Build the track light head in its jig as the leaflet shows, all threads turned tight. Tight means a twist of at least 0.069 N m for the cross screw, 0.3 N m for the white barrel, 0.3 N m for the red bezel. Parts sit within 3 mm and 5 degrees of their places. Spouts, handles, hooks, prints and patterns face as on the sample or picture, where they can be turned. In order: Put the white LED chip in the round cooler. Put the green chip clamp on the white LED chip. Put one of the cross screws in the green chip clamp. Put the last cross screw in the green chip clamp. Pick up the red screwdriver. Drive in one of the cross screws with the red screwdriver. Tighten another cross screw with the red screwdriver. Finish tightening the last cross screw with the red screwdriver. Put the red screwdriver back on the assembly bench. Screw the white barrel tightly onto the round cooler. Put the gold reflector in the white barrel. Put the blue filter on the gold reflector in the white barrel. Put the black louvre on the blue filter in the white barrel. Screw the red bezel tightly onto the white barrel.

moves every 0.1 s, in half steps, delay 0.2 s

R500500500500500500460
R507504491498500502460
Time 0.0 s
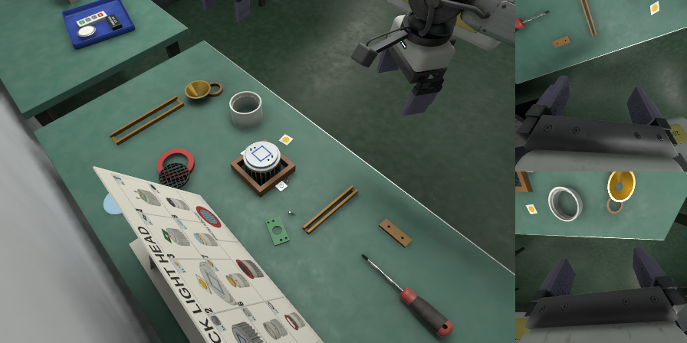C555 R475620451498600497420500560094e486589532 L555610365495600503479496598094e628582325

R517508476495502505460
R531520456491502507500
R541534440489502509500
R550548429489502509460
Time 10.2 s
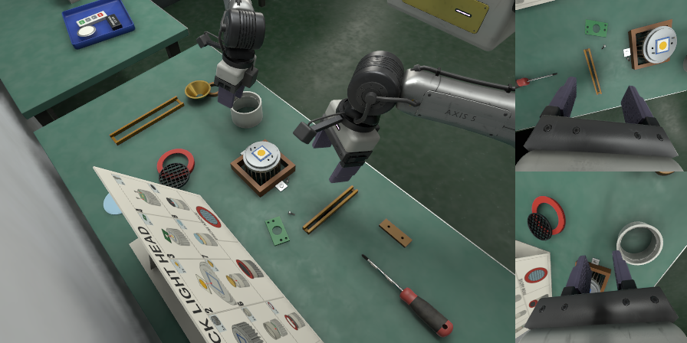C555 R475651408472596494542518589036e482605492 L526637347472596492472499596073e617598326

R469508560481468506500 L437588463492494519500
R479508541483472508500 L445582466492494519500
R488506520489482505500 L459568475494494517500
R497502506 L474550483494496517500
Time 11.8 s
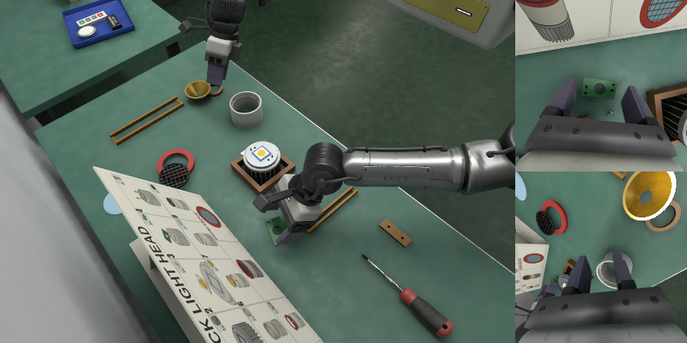C555 R465652426472591468512536592036e483607523 L500672333451586483467500594073e603619335

L496518499
L500512500
hold
hold
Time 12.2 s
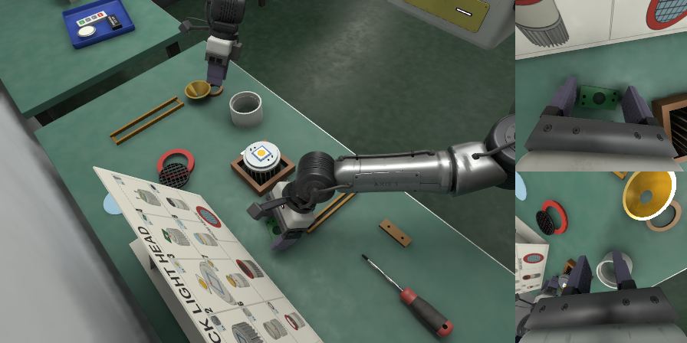C555 R465652426472590468512537592036e483607523 L497678332451586483468500595073e600622338

hold
L500500500500502500496
hold
hold
L500500500500498500496
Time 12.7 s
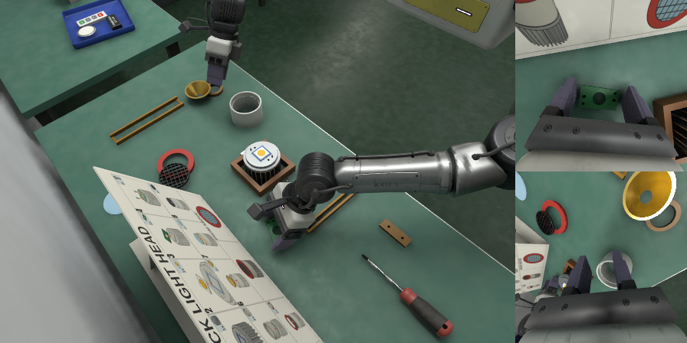C555 R465652426472591468512537592036e483607523 L497678332451586484468500595073e600623338

L500500500500498500496
L500500500500500500496
L500500500500502500496
L500500500500500500496
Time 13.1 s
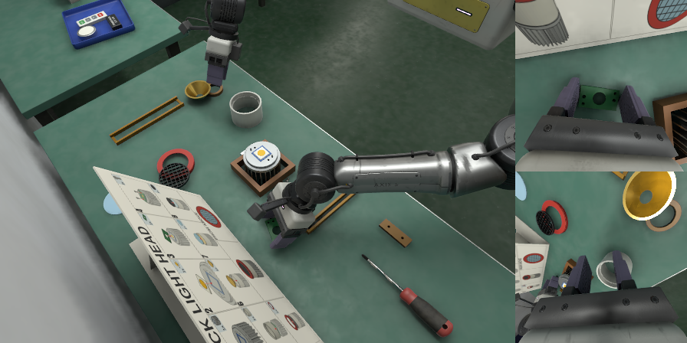C555 R465652426472591468512537592036e483607523 L497678332451586483468500595063e600623338

hold
L500500500500500500496
L500492502500500500500
L500476502500496500500
L499458510500492500500
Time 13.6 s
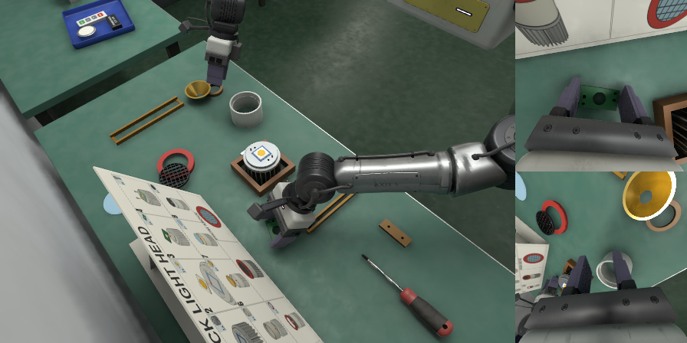C555 R465652426472591468512537592036e483607523 L497678332451586483468500595062e600623338

L499444522500488500500
L497436543500486500500
L495436561500484498500e482460504
L494440577502484498500e473460511
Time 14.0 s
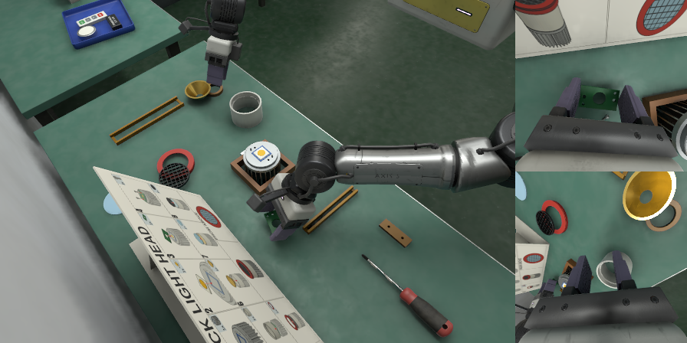C555 R465652426472590468512537592036e483607523 L497671335452586481463500593062e600619337

L493448586500484498500
L493458592500484500500
L496468595500484500500
L495476593500484500500
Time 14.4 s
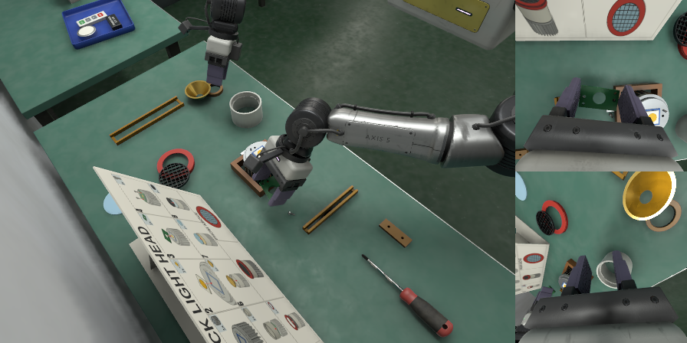C555 R465652426472590468512537592036e483607523 L496658349455586476453500588062e595612339

L493484590500484500500
L493494575500484500500
L497502557500484500500
L500506534500486500500
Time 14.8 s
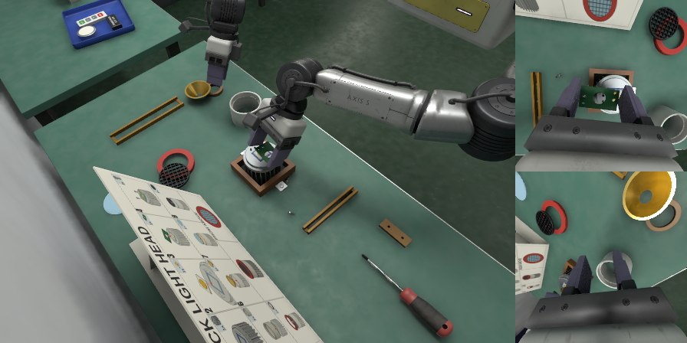C555 R465652426472591468512536592036e483607523 L495653368458586470443500582062e587609345

L500504514
hold
hold
hold
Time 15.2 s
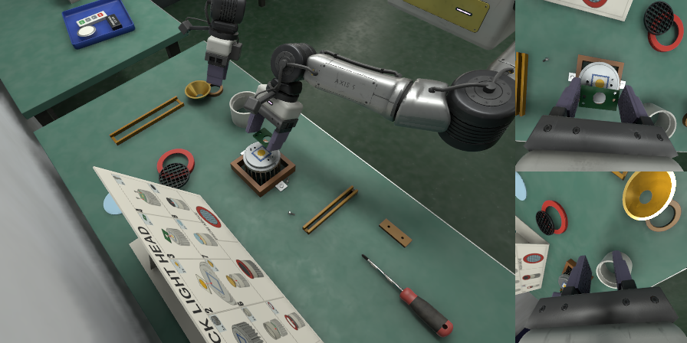C555 R465652426472591468512536592036e483607523 L494653377461586467436500576062e582610350

L491512491500500502500
L482524482
L482530482
L486526488
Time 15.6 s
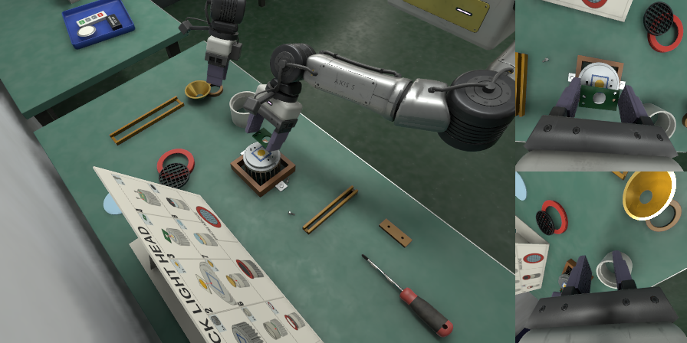C555 R465652426472591468512537592036e483607523 L493654376460586467436500577062e582610350

L493524495
L498518498
L500512500
hold
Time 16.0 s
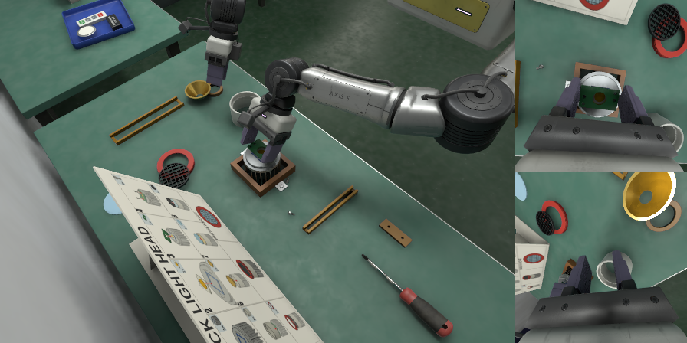C555 R465652426472591468512537592036e483607523 L490659373460586467436500577062e582613352

hold
hold
L500502500500500500510
hold
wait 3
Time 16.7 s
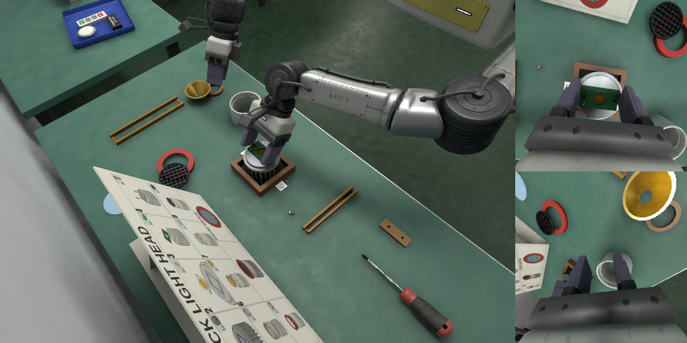C555 R465652426472590468512537592036e483607523 L490661373460585467436500577062e581614352

hold
L500494500502498500460
L502480500502494502460
L507472495504488501460
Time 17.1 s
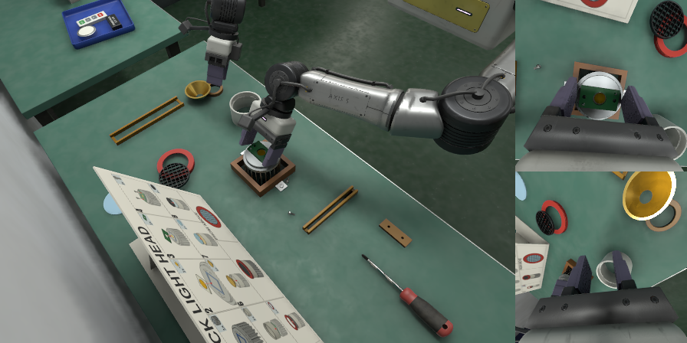C555 R465652426472591468512537592036e483607523 L490661373460585467436500577072e581614352

L515480492510478501460
L521492487514468500465
L523500487516462502500
L523502487516462502500
